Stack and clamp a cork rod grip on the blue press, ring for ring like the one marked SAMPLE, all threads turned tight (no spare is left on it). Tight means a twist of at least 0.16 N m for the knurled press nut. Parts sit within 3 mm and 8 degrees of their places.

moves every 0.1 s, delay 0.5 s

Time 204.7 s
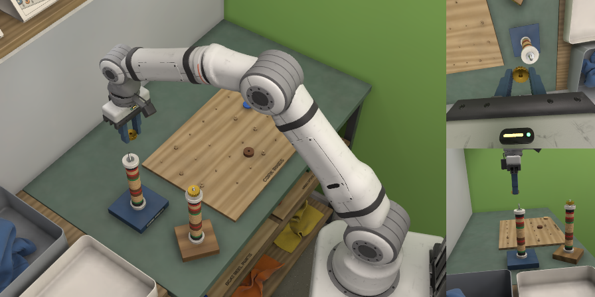C549 R440769498500600500435500424029e518683454

hold
R501501500
R502502499
R503503498
R504503498
R504503498
R503503498
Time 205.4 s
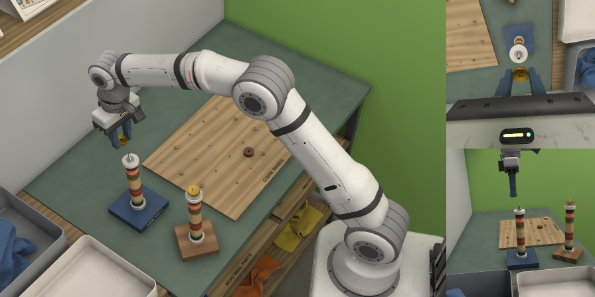C549 R434770494500600500435500424029e514686454

R503503498
R504504497
R504504498
R503503498
R503503498
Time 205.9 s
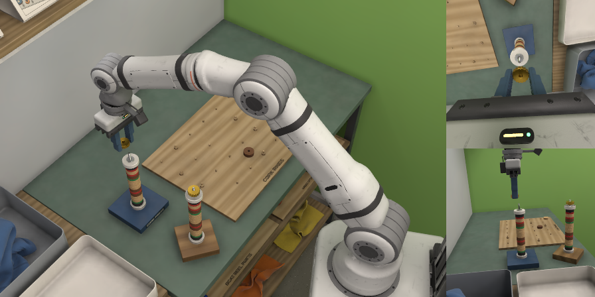C549 R435772494500600500435500424029e514685453

R504504498
R503504498
R502504499
R500505499
R500505500
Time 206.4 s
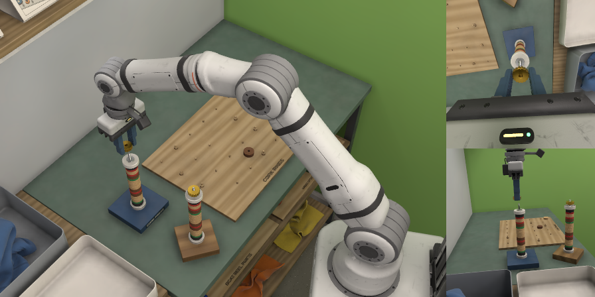C549 R437774493500600500435500424029e515684453

R500505500
R500505500
R500506500
R500505500
R501505500
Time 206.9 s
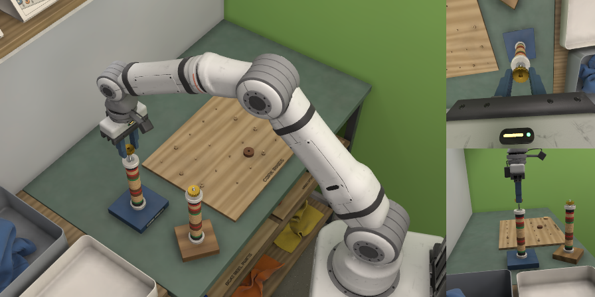C549 R438776492500600500435500424029e516684452

R501505500
R500505500
R500505500
R500504500
R500499500
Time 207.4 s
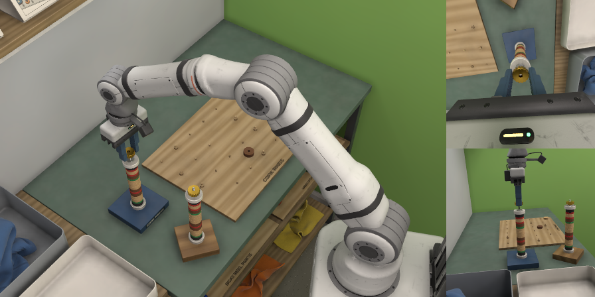C549 R438779492500600500435500424029e515685453

hold
hold
hold
hold
hold
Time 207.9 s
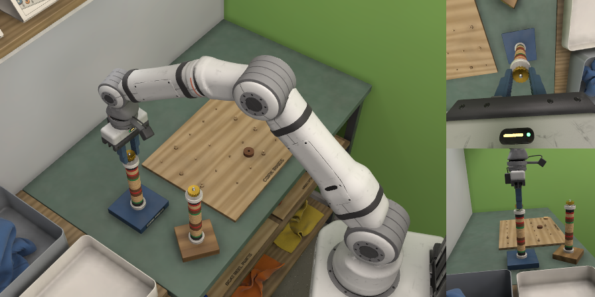C549 R438781492500600500435500424029e514685453

R500499501500521500500
R500499501500542500500
R500499501500554500500
R500499501500555500500
R500499501500555500500
R500499501499555501500
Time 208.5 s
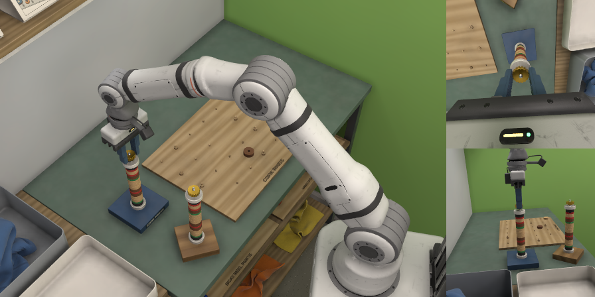C549 R438781492500600500434500425029e514685453

R500499501499556501500
R500499501499556500500
R501499501500555500500
R501499501500555500500
R501499501500555500500
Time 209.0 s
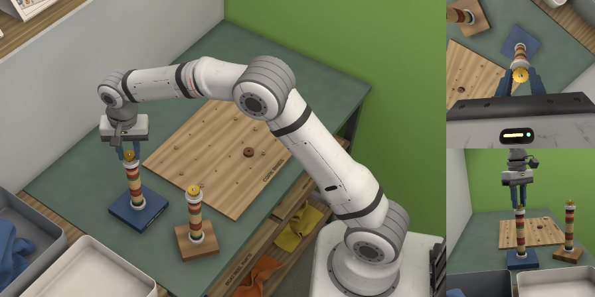C549 R438781492500600500400500506029e514685453

R501499501499555500500
R501499500499555500500
R501499500499551500500
R501499500500534500500
hold
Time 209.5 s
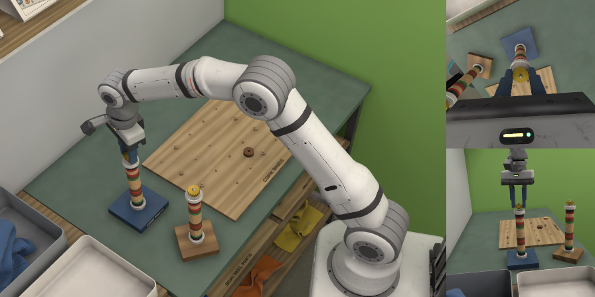C549 R437781492500600500447500585029e514685453

hold
hold
R501499500500500500510
R502499500499500500509
hold
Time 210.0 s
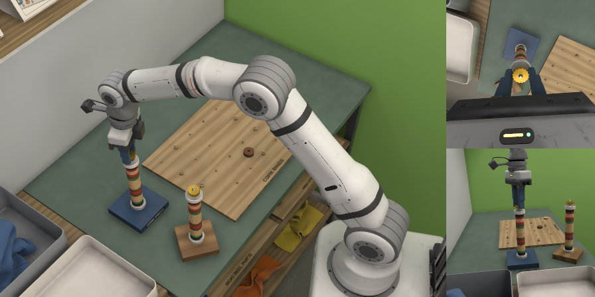C549 R437781492500600500522500598029e514685453

hold
R500500500501488499500
R500500500501466500500
R500500500501448500500
R500500500500441500500
R500500500500440500500
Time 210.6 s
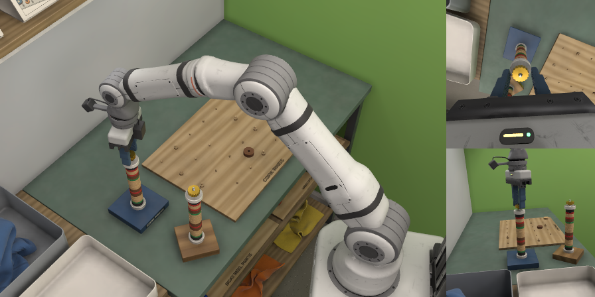C549 R438781492500600500522501598038e514685453

R500500500500440500500
R500500500501440500500
R500499500501440500500
R500500499501440500500
R501499500500440500500
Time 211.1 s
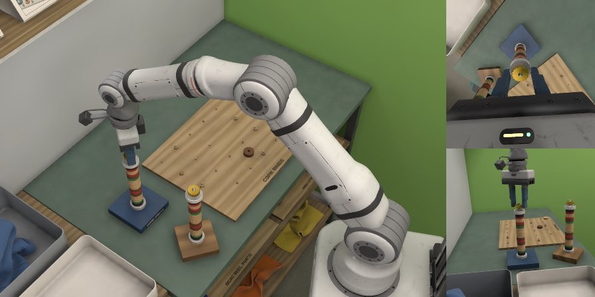C549 R438781492500600500463500593038e514685453

R501500500500440500500
R500500500501440500500
R500500500501440500500
R500499500501440500500
R500499500500441500500
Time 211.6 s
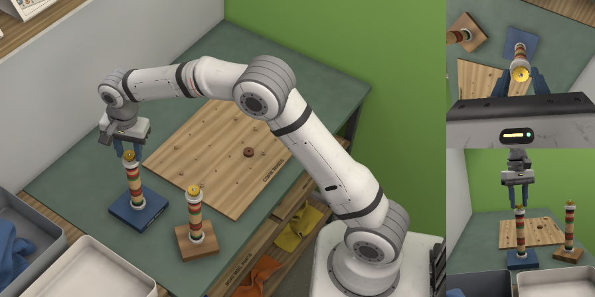C549 R438781492500600500401500516038e514685453

R500500500500441500500
R500500500501440500500
R500500500501440500500
R501499500501440500500
R500500500501440500500
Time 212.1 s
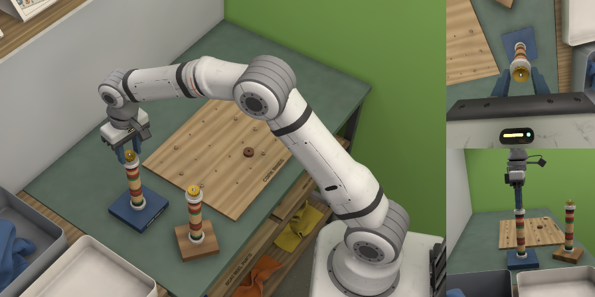C549 R438781492500600500436500423038e514685453

R500500500501440500500
R500500500500440500500
R500500500500440500500
R501500500501440500500
R501499500501440500500
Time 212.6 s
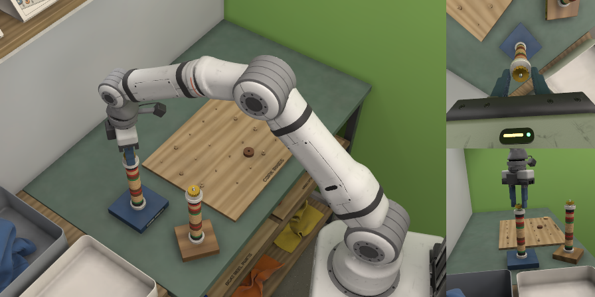C549 R438781492500600500533500406038e514685453

R500499499501440500500
R500500500500441500500
R500500500500441500500
R500500500500453500500
R500499500501474501500
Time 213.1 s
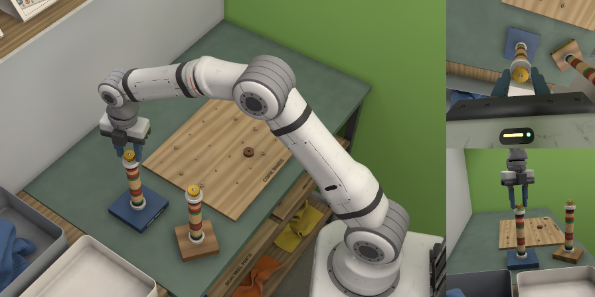C549 R438781492500600500598500481038e514685453

hold
R500499500500499500500
R500500500500500500462
hold
hold
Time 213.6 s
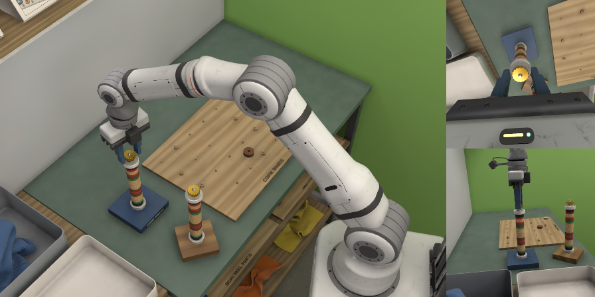C549 R438781492500600500575500566038e514685453

hold
hold
hold
R501500500499513500500
R501500500499535500500
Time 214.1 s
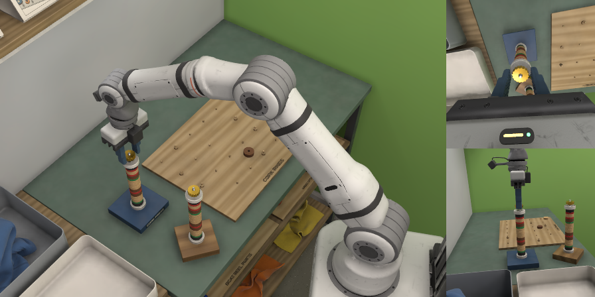C549 R438781492500600500565500576032e514685453

R501500500499552500500
R501500500499559500500
R501500500499560500500
R501500500499560500500
R501500500499560500500
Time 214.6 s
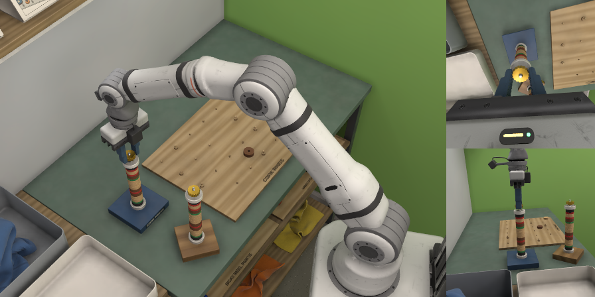C549 R438781492500600500573500568029e514685453

R501500500499560500500
R501499500499560500500
R501499500499560500500
R501499500499560499500
R501499500499560499500
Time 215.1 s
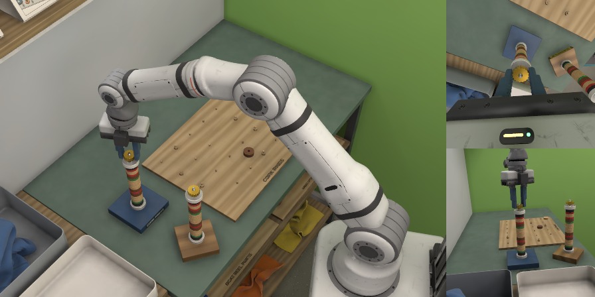C549 R438781492500600500597500474029e514685453

R501499500499560500500
R501499500499560500500
R501499500499560500500
R501499500499560500500
R501499500499560500500
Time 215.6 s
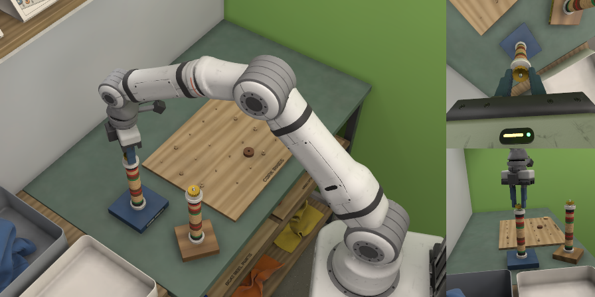C549 R438781492500600500527500404029e514685453

R501499500499560500500
R501499500499560500500
R501499500499560500500
R501499500499560501500
R501499500499560501500
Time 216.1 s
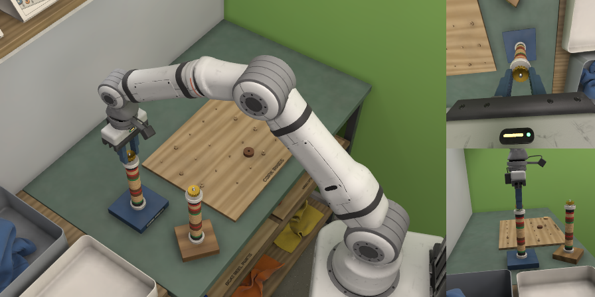C549 R438781492500600500431500428029e514685453

R501499500500560500500
R501499500500560500500
R501499500499559500500
R501499500499560500500
R501499500499560500500
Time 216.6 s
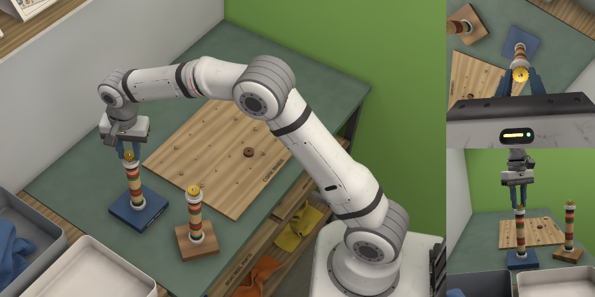C549 R438781492500600500403500522029e514685453

R501499500500560500500
R501499500499547500500
R501499500499526500500
hold
hold
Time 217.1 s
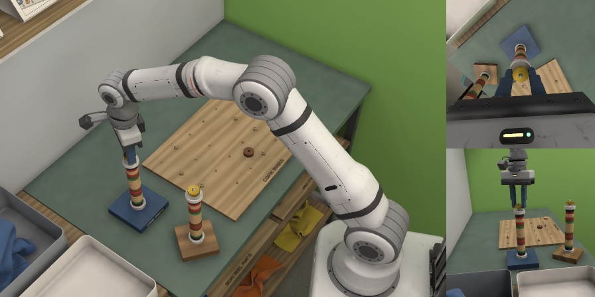C549 R438781492500600500469500595029e514685453

hold
R501499500500499500510
R501500500
hold
hold
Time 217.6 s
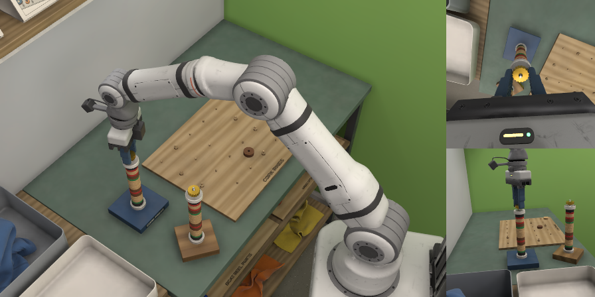C549 R438781492500600500523500597028e514685453

R500500500500488500500
R500500500500466500500
R500499500501448500500
R500500500501441500500
R500499500501440500500
R500500500500440500500
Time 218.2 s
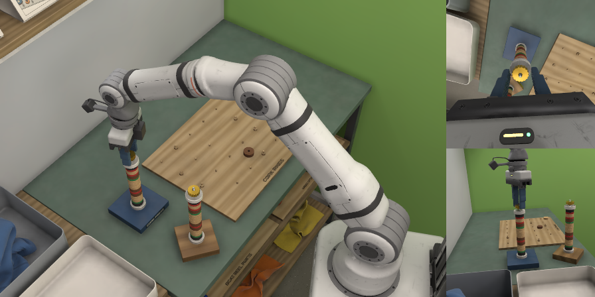C549 R438781492500600500522500598038e514685453

R500500500500440500500
R500500500501440500500
R500499500501440500500
R500499500501440500500
R500500500500440500500
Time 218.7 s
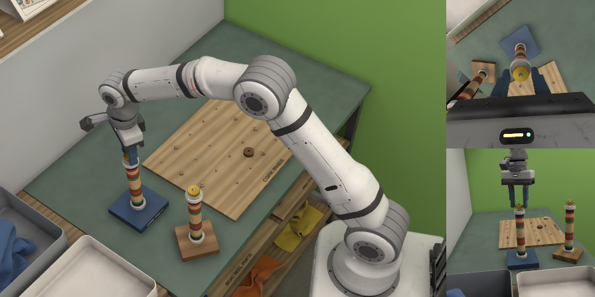C549 R438781492500600500445500583038e514685453

R501500500500440500500
R501500500501441500500
R501500500501441500500
R500500499501440500500
R500500500501440500500
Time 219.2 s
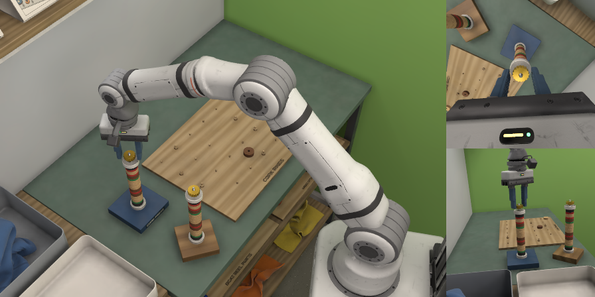C549 R438781492500600500400500495038e514685453

R500499500501440500500
R500499500501440500500
R500500500500440500500
R500500500500440500500
R500500500501440500500
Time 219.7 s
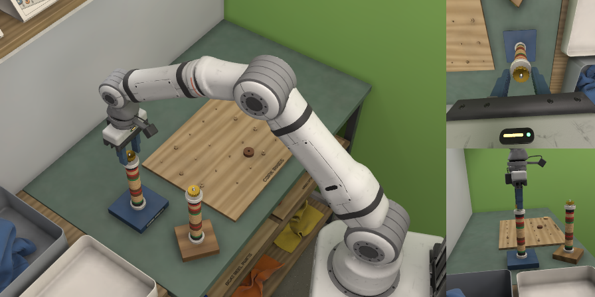C549 R438781492500600500444500417038e514685453

R500499500501440500500
R500500500501440500500
R500500500501441500500
R501500500501441500500
R501499500501440500500
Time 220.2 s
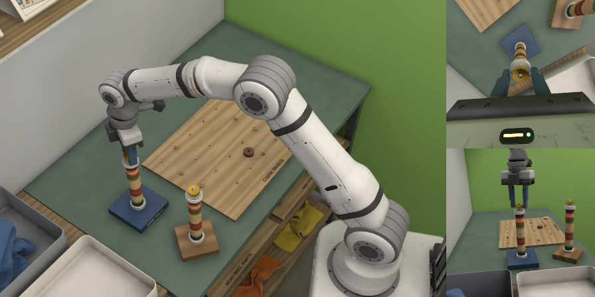C549 R438781492500600499552500415038e514685453

R500499500500440500500
R500500500500440500500
R500500500500452500500
R500500500500474500500
hold
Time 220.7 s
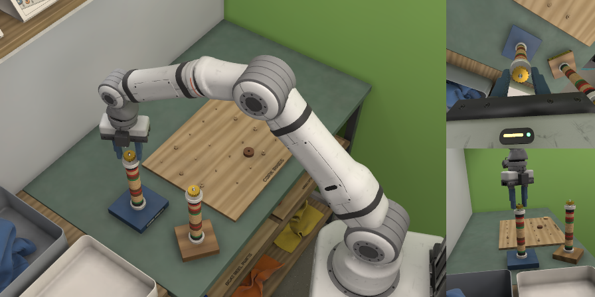C549 R438781492500600500600500491038e514685453

hold
R501500500500501500461
hold
R500499500
hold
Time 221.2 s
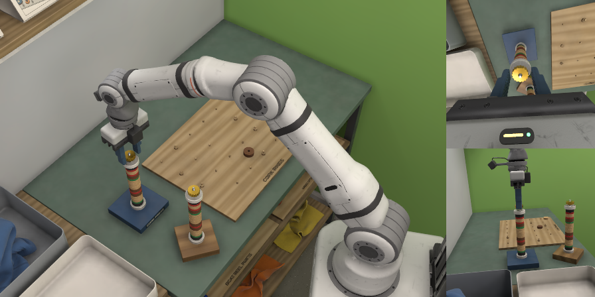C549 R438781492500600500565500576038e514685453

hold
hold
R500499501500512501500
R500499501500534500500
R500499501500552500500
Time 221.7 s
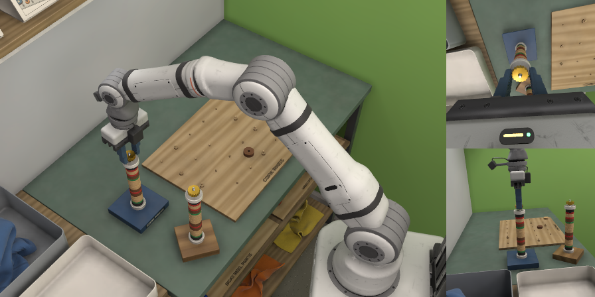C549 R438781492500600500565500576029e514685453

R500499501500559500500
R501499501500561500500
R501499501500561500500
R501499501500561500500
R501499501499560500500
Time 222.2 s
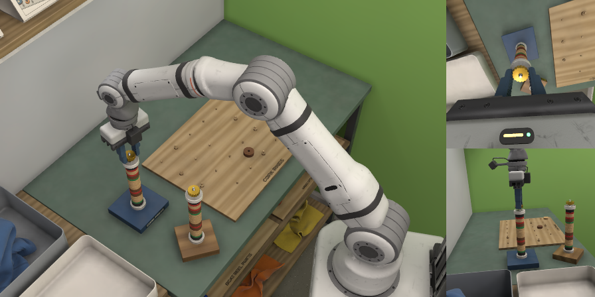C549 R438781492500600500579500562028e514685453

R501499501499560500500
R501499501499561500500
R501499501500561500500
R501499500499561500500
R501499500499560500500
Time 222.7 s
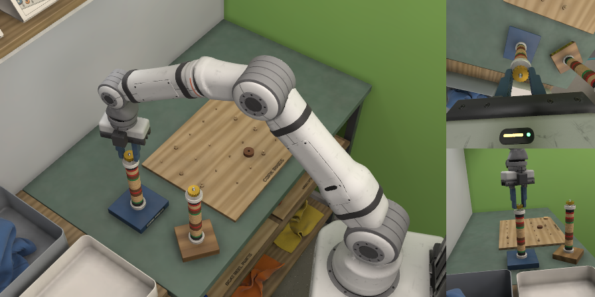C549 R438781492500600500594500465028e514685453

R501499500499560500500
R501499500499560500500
R501499500499560500500
R501499500499560500500
R501499500498560500500
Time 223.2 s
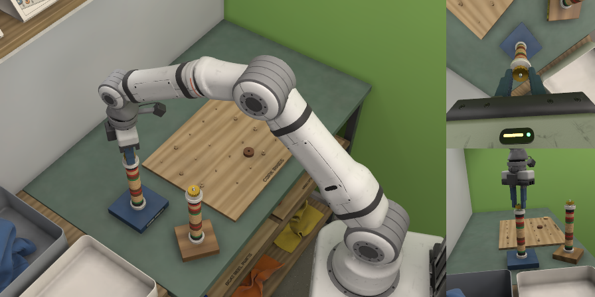C549 R438781492500600500518500402028e514685453

R501499500498560500500
R501499500499560501500
R501499500500560501500
R501499500500560500500
R501499500499560500500
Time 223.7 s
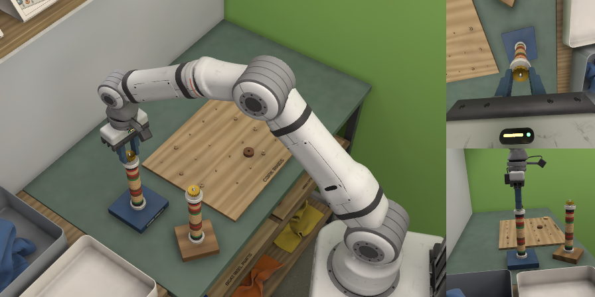C549 R438781492500600501424501435028e514685453

R501499500499560500500
R501499500499560500500
R500499500500560500500
R500499500500560500500
R500499500499560500500
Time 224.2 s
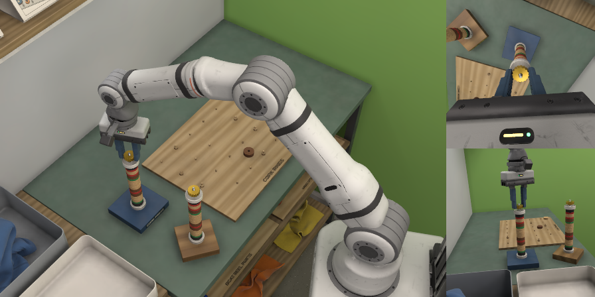C549 R438781492500600500405500532028e514685453

R500499500499547500500
R500499500499526500500
hold
hold
hold
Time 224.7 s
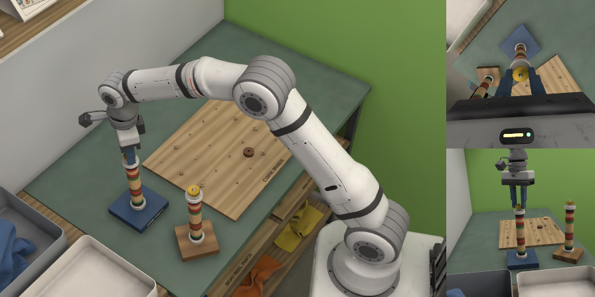C549 R438781492500600500479500598028e514685453

R500499500500500500510
hold
hold
hold
R501500500500487500500
R501500500500465500500
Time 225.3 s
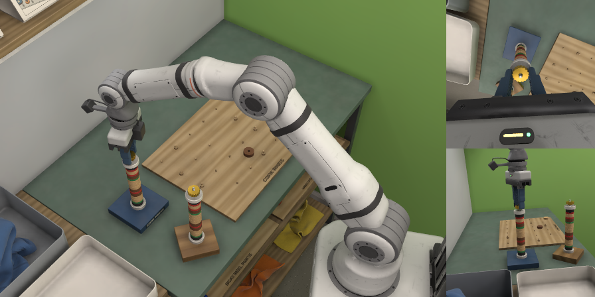C549 R438781492500600500522500597028e514685453

R500500500500448500500
R500500500500441500500
R500500500501440500500
R501500500501440501500
R500500499500440500500
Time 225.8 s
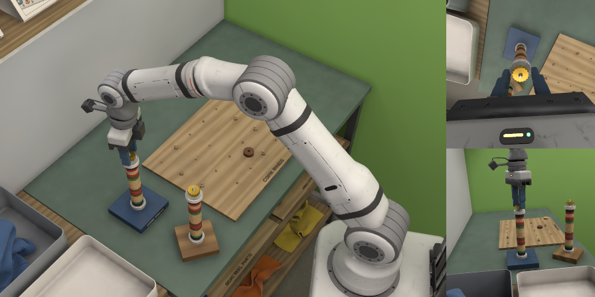C549 R438781492500600500517500598038e514685453

R500500500500440500500
R500500500500440500500
R501499500501440500500
R501499500501440500500
R500500500501440500500
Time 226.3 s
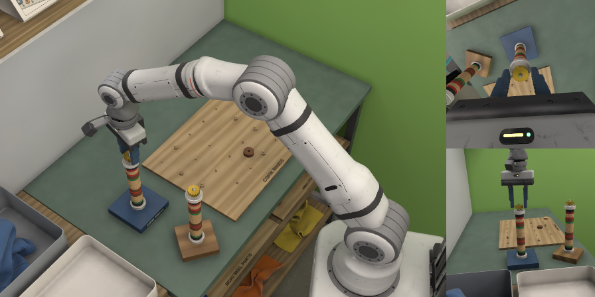C549 R438781492500600500429500570038e514685453

R500500500500441500500
R500500500500441500500
R500500500501440500500
R500500500501440500500
R500499500501440500500
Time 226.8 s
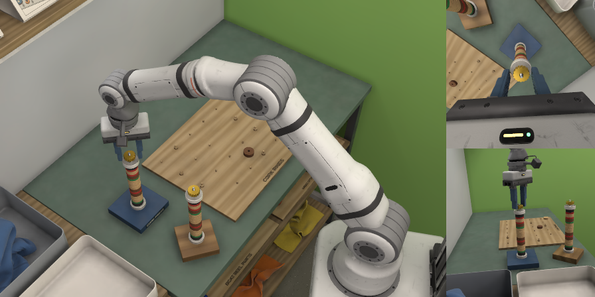C549 R438781492500600500401500484038e514685453

R500499500500440500500
R500500500501440500500
R500500500501440500500
R500500500501440500500
R500500500500440500500
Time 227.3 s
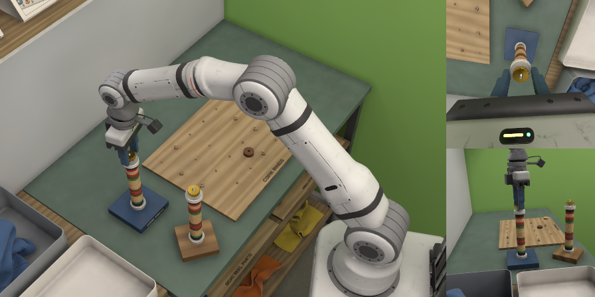C549 R438781492500600500473500404038e514685453

R501500500501440500500
R501499500501441500500
R500499500501441500500
R500500500500440500500
R500500500500440500500
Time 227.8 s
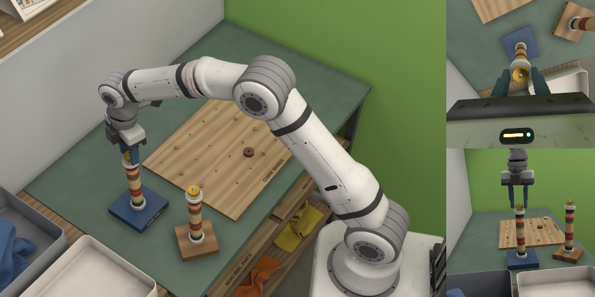C549 R438781492500600500569500427038e514685453

R500500500501440500500
R500499500501452500500
R500500500500474500500
hold
hold
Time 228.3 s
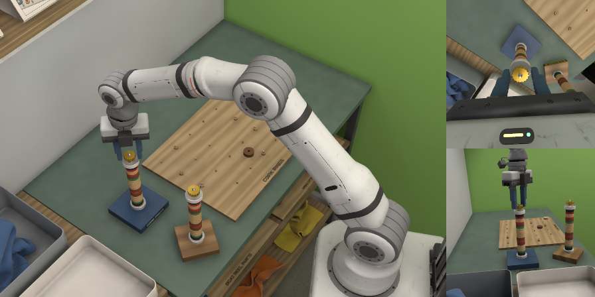C549 R438781492500600500598500522038e514685453

R500500499500501500462
hold
hold
R501499500
hold
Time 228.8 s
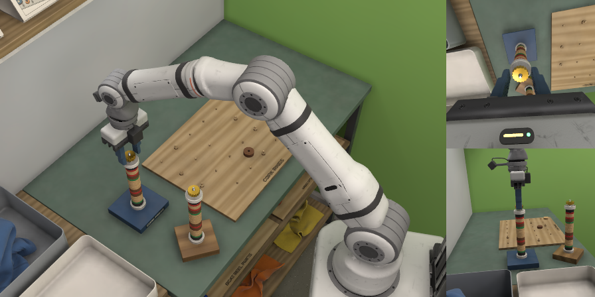C549 R438781492500600500565500576038e514685453

hold
R501499500500512500500
R501499500500534500500
R501499500500552500500
R501499500499559500500
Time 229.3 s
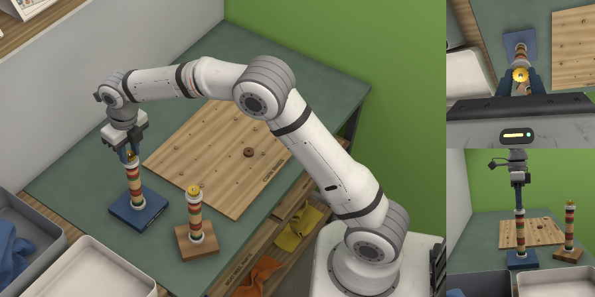C549 R438781492500600500565500576028e514685453

R501499500499560500500
R501499500499560500500
R501499500500560500500
R501499500499560500500
R501499500499560500500
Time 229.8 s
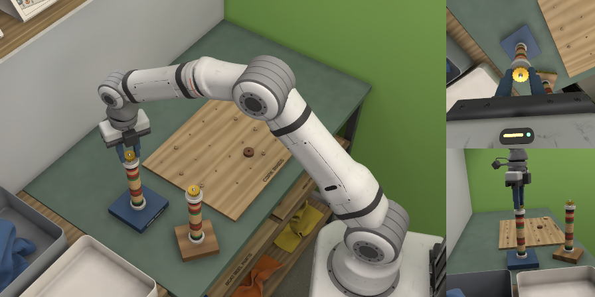C549 R438781492500600500594500535028e514685453

R501499500499560500500
R501499500500560500500
R501499500499560500500
R501499500499560500500
R501499500499560500500
